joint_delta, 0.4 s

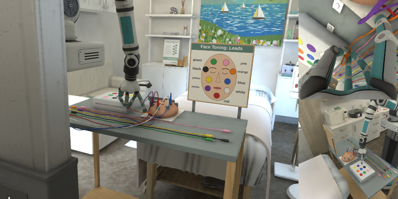R joints 2 54 109 67 13 134, 576 30 53, 20 20 -96, -92 37 -12, 8, tips 0 -12 147, 94 -30 143, 8 10 147, -7 10 146, -94 -30 142. Torso joints 877. Base. Camera -589 -612 430, 88 40 -25, 42 -91 3

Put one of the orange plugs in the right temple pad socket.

R504485512486503510492t500510494i500499499m494493495r504493496l498499500 B500500500
